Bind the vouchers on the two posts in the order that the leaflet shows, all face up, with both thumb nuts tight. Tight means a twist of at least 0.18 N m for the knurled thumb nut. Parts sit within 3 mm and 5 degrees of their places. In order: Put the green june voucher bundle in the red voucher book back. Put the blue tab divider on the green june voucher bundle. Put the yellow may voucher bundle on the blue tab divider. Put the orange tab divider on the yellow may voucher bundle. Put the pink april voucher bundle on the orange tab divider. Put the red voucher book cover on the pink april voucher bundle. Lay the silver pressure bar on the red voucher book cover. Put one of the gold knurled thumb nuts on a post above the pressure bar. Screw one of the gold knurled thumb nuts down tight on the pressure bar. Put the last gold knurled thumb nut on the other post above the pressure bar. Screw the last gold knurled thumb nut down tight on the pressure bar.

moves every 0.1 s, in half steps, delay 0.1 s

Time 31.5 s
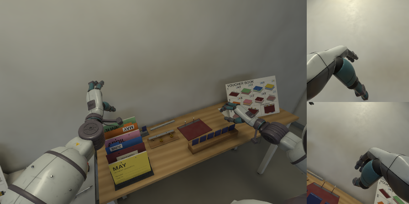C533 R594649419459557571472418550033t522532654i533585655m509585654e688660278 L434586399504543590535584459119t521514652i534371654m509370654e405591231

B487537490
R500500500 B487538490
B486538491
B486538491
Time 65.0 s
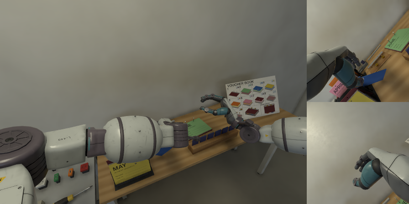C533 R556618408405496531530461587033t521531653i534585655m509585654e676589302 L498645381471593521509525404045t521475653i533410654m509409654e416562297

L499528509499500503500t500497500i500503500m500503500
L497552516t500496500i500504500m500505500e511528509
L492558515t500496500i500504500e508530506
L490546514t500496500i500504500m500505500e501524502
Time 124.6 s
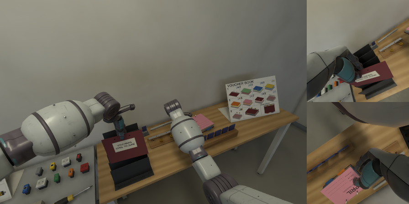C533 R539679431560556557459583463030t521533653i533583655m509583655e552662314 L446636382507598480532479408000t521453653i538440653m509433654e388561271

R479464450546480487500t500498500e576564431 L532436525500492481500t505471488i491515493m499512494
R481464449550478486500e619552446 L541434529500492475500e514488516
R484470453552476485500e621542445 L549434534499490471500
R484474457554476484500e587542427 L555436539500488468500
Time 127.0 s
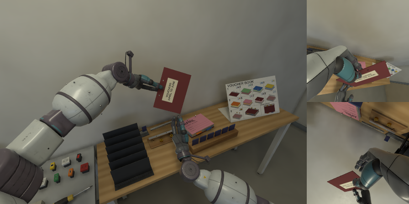C533 R519629394498417556473554580035t521530653i533585655m509585655e617673283 L500588416591542502527446420000t521453653i534438654m509433653e407573290

hold
R498498501
hold
hold
hold
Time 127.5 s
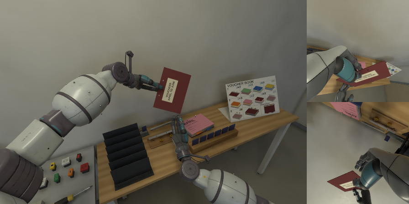C533 R519629394498417556473554580035t521530653i533585655m509585655e617673284 L500588416591542502527446420000t521453653i534438654m509433653e407573290

R497508518516510497500t500504500i500496500m500496500e478504518 Lt508471487i495516492
R494514532527518493500t500505500i500494500m500495500e456506532
R492502528520514496500t500505500m500495500
R496482518t500504500i500494500m500495500
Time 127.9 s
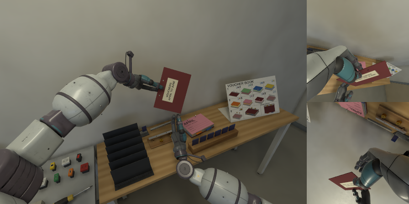C533 R518630399500410544482544588026t521535653i533580655m509581655e611674288 L500588416591542502527446421000t522453653i536439654m509433653e407573290

R501470515t500504500i500494500m500495500 L501498497i493516492m499512494
R503466514499500498500i500494500m500495500
R503468514t500504500i500494500m500494500
R500478513500500500500t500504500i500494500m500494500 Li491517492
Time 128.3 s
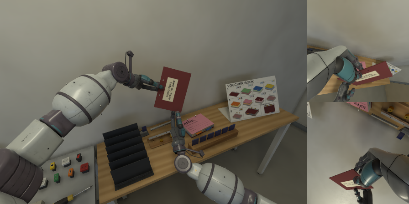C533 R518623402500410544482543588015t521539653i533574655m509574655e610673291 L500588415591542502527446420000t522454653i538440653m510433653e407573290

R499486509t500504500i500494499m500494499
R497488505t500504500i500493499m500494499 Li493516492m498511494
R501492502t500504500i500494500m500495500 Lt509470488i498514494
R500496500t500504500m500496500 Li501513494m498509495
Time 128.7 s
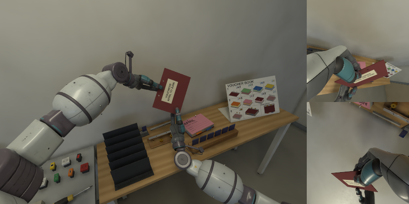C533 R518620403500410544482543588003t521543653i534566655m509567654e609673292 L500588416591542502527446420000t520453653i527437654m510435652e407573290

R500498500t500501500i500500499m500501500 Li503512495
Rt501511496i499495497m499497497 Li500515493
Rt502522492i498490495m499492495 Lt507472488i498517493m498511495
Rt503528488i497486494m499488494 Li496518492
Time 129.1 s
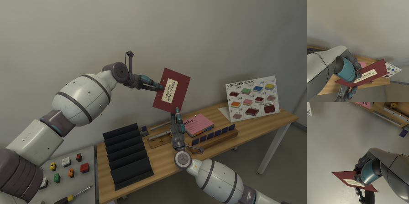C533 R518620403500410544482543588000t522546653i534566654m509565653e609673292 L500588416591542502527446420000t523452653i533436655m509434653e407573290

R502502499t503526489 Lt505478492i496513495m499509496
R504502499t503526489i496485494m499489495 L504500499t501492497i498504498m500503498
R506504500 L506502500t501500500i501500500m501500500
R508504499 L509504501t501500500i501499500m500499500
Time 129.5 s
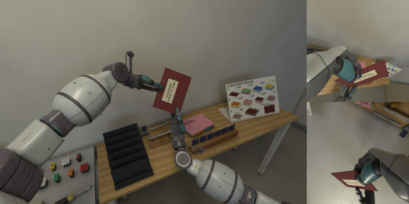C533 R518620403500410544482543588000t522547652i534565654m509564653e609673292 L501588415591542502527446420000t522454653i533436655m509433653e407573291

R510504499 L509504501t501500500i500499500
R508504499 L508504499t501500499i500498499m500499499
R508504499 L506504500t501502499i500496500m500497499
R511504501 L497500499t500506500i500490500m501492500
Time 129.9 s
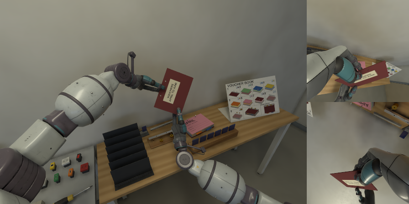C533 R521621403500410544482544588000t522547652i534565654m509564653e611672291 L502589416591542502527446420003t522456653i533434654m509431653e408573291

R513506500 L487494498t499510500i500487500m500488501e494492496
R515506499 L475488500t499509500i500488500m500489501e491488492
R515506501498502501500 L461484498501500502500t499505500m500494501
R519514506490508501500 L437486483508500510500
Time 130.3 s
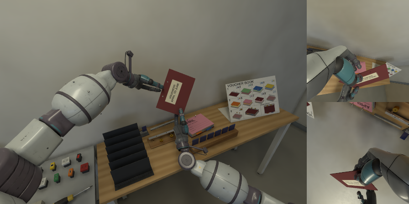C533 R524623403500411545483544588000t522547652i534564654m509564653e614672290 L497587415591542502527446420025t521465653i533420655m509419654e406572289

R520518510481514500500 L417490466515498520500
R515518514475518502500 L401500449521498531500e422472431
R511518515472520503500 L394512436525496538500e415468416
R507518515469522502500 L395522430528496541500e416474406
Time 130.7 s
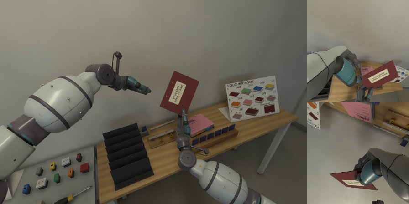C533 R528628407507420559493559581000t522547652i534564654m509564653e608676287 L477588406579560512539466414026t521465653i533419655m509418654e390566275

R504518518467524502500 L400526428526496542500e424480403
R502520520466524505500 L405530428526496542500e432488402
R501518521468524504500 L405534428527496544500e438500401
R499516522468524504500 L406534426526496542500e443508399
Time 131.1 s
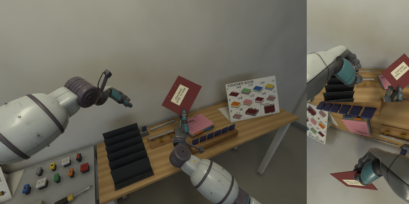C533 R530633412519436574505576564000t522547652i534564654m509564653e594679287 L454595390556578530548499412026t521465653i533419655m509418654e374564253

R498518520468524504500 L405538424526496542500e449518397
R498518520468524504500 L407538423526496540500e455528395
R497516522468526504500e420490533 L409540423526496540500e462536392
R495518523467526502500e440476554 L410542425526494540500e468540391
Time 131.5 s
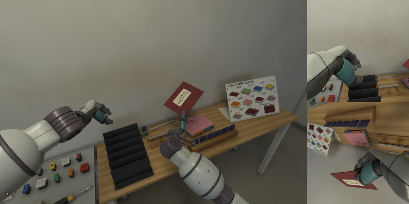C533 R530638417534456583513590543000t522547652i534564654m509564653e578678292 L433604374529583548546532417026t521465653i533419655m509418654e365570229

R496518525467526502500e451468561 L408544425525494538500e474542389
R498524526468526504500e459464566 L410546425523496537500e481544384
R497524524468526504500m498488494e453464562 L409546423523496537500e486542382
R497526524467526502500 L408546421525494536500e493536382
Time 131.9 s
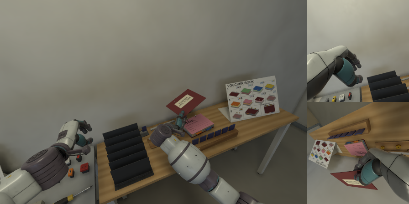C533 R530644422551476583518597517000t522547652i534564654m509564653e568671305 L412613357503577564536558427026t521465653i533419655m509418654e360579204

R495530523469524502500 L408546421525494536500
R497532522473522502500 L414542425523496532500
R496536520475520502500 L422538429520496529500
R499538515480514502500 L438526440516498524500
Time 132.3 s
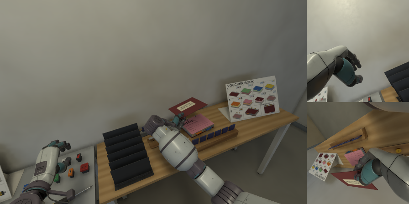C533 R530652427564493576518598493000t521547652i534564654m508564653e555665312 L393621341483563575522577440026t521465653i533419655m509418654e362584180

R499536511486510503500 L455514454512498517500
R499522504 L477506474507498508500
R499506503
L499502503
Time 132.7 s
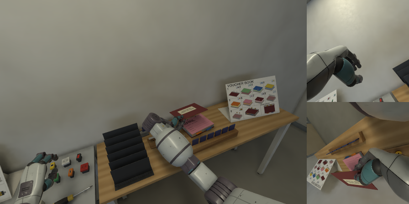C533 R530657428568498574517598487000t521547652i534564654m508564653e552663314 L387622334477557579516582445026t521465653i533419655m509418654e363584173

hold
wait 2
L498500501
hold
L498500501
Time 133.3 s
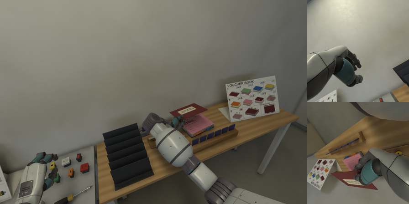C533 R530657428568499574517598486000t521547652i534564654m508564653e552663314 L387622335477557579516582445026t521465653i533419655m509418654e363584173

hold
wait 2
R512520511
R527544523498498501500
R555566526497496499500
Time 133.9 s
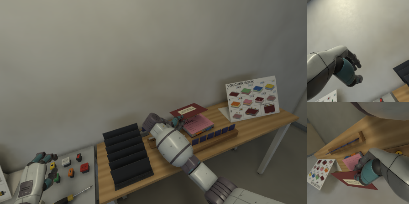C533 R531659429567499574517598487000t521547652i534564654m508564653e552663314 L387622335477557579516582445026t521465653i533419655m509418654e363584173

R575576522498494501500
R581574515498494501500
R569564511498494501500
R548552505
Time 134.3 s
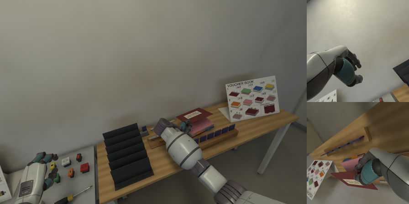C533 R545674434565500576517597485000t521547652i534564654m508564653e563667311 L387623335477557579516582445026t521465653i533419655m509418654e363584173

R528540501498498501500
R513520502
R504506501
hold
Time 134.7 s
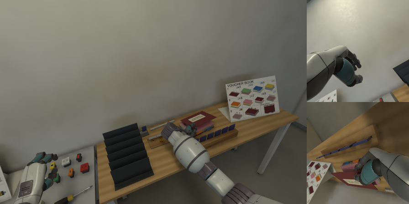C533 R552683435564501577517597484000t521547652i534564654m508564653e568669309 L387622335477557579516582445026t521465653i533419655m509418654e363584173

hold
hold
R500498500497500499500
R499494503495500497500
R497490505494500496500
